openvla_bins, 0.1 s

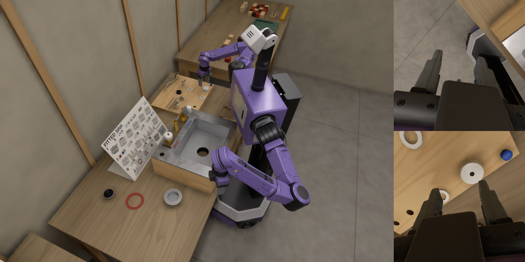R 52 -356 1902, -1 65 76, 79 -46 40, 58. L 94 237 1111, 0 65 76, -20 -74 64, 51. Base. Camera 1323, 0 -65 -76

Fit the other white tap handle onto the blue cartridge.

129 130 133 128 128 129 156 128 128 128 128 128 128 138 128 128 128
